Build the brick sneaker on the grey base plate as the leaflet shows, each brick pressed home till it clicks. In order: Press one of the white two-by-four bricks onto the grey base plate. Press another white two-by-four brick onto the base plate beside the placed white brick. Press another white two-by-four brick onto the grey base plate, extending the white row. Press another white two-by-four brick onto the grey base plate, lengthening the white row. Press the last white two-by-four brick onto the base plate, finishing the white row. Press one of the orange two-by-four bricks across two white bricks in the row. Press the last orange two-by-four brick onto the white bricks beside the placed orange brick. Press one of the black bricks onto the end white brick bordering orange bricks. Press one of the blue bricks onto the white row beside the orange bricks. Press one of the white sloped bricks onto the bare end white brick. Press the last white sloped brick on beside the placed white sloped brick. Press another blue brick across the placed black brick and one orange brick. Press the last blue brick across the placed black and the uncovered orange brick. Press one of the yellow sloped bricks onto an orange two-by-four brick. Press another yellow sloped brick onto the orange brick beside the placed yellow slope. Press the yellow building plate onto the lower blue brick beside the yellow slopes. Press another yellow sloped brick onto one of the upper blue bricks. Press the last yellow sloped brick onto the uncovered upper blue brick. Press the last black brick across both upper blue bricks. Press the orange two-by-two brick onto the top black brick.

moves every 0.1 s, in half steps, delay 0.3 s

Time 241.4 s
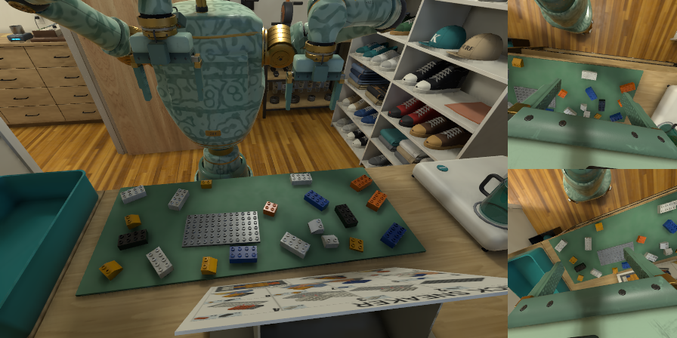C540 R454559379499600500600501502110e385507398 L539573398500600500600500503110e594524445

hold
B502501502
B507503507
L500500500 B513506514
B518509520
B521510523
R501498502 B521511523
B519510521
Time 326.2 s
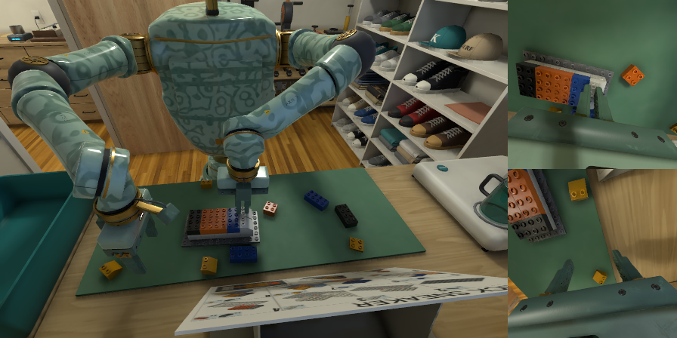C540 R446612314500600500505500400072e396544365 L494618345497600500600503508008e551535382

L500496500
L500490500
L513490501499500498500
L536494504500500494500
L540504504500500494500
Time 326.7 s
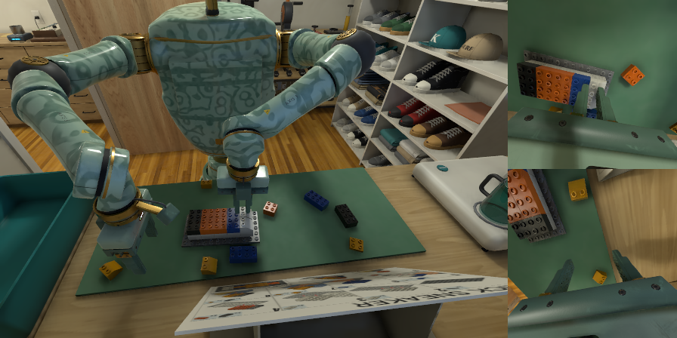C540 R446612314500600500505500400072e396544365 L494617345497600500600503508015e551535382

L523512504
L505518502
L498522501
L500518500
L501514502
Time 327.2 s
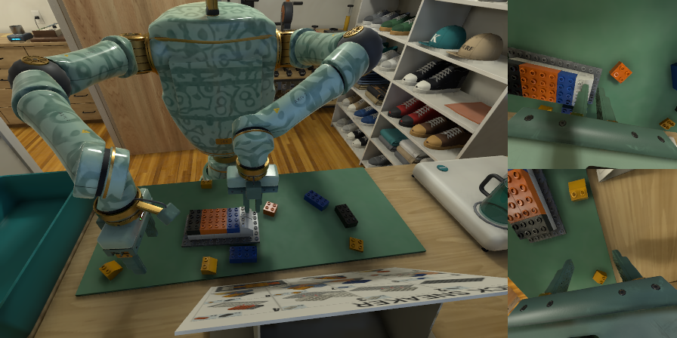C540 R446612314500600500505500400072e396544365 L500618345500600500600500508015e555534383

L500506500
L500492500
L500484500
hold
hold
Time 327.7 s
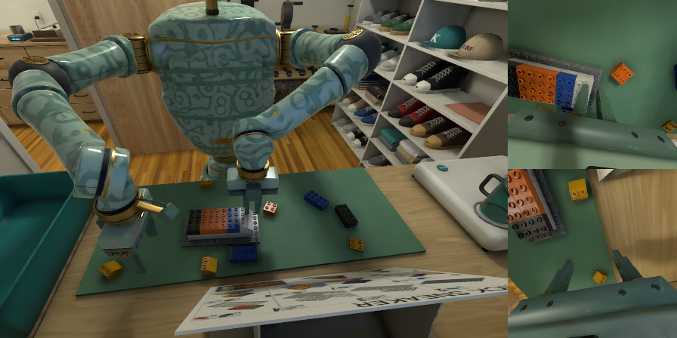C540 R446612314500600500505500400072e396544365 L500619345499600500600501508015e555535383

L501498502
hold
R503498501500500500474 L503494503500502500540
R512498504 L508486505500506500540
R534496506 L525482510500514500540
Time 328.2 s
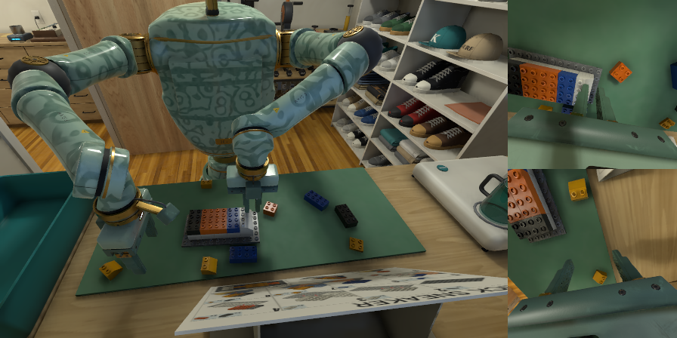C540 R446612314500600500505500400072e396544365 L500617345500600500600500508015e555534383

R562496511 L545484517500524500526
R585494515 L562488524500532500500e559490527
R596496518 L567494526500536500500
R601496518 L570498527500538500500
R602498517 L570500527500538500500
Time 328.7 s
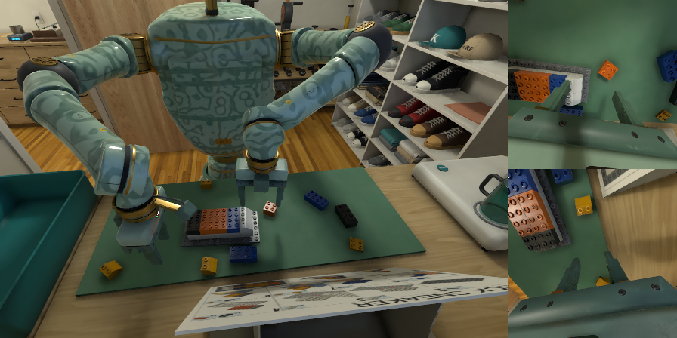C540 R455611316500600500505500400046e401544364 L507614348500600500600500494078e561532386

R602502517 L570500527500538500500
R600506516 L570502527500538500500
R587518515 L570510527500538500500
R566540512 L570518527502538499500
R541548508 L567524526502538499500
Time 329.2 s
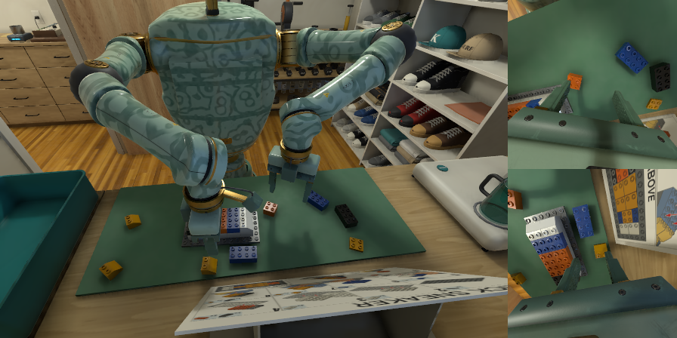C540 R482611320500600501505501400046e424545365 L526614356500600500592500460078e578534396

R518538504 L564526523500536500500
R503520501 L550522520499528498500
R498508501 L533514513499518498500
L515506507500510500500
hold
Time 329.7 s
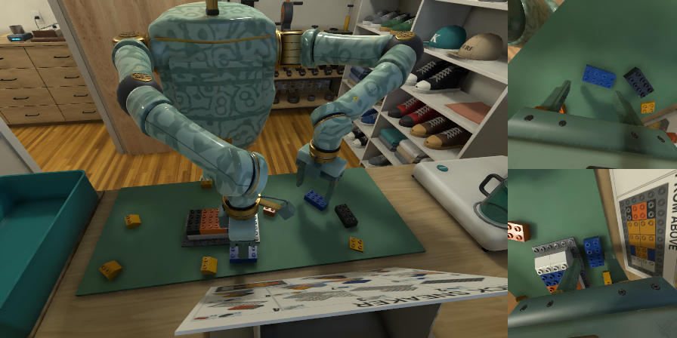C540 R495620323500600500505500400046e441553369 L544620363499600500573500431078e593541409

hold
hold
R499508498500502500500
R498516494
R499524496
R499528498
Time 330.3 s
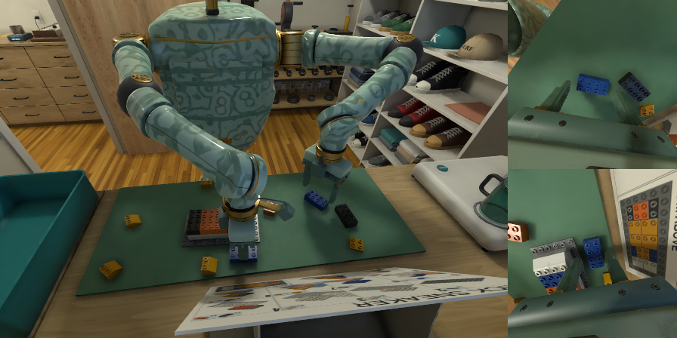C540 R495621323500600500505500400046e441554369 L547621364500600500568500427077e596543413

R500524500
R501516502
hold
hold
hold
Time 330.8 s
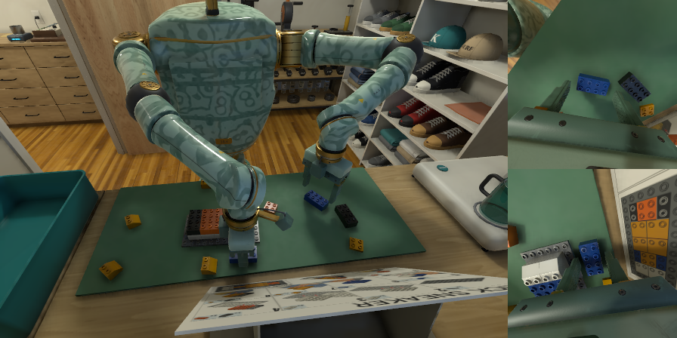C540 R494627322500600500504500400046e443558371 L547621364500600500568500427077e596543413

R498500501500500500460
R498500501500500500460
R500498500500500500464
hold
R501492502
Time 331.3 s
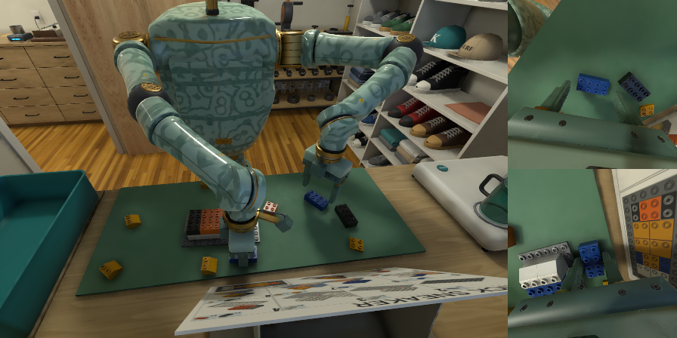C540 R494628322500600500504500400031e444558371 L547621364500600500568500427077e596543413

R497482503
R486462507
R468436518
R445430531500498500500
R423444546
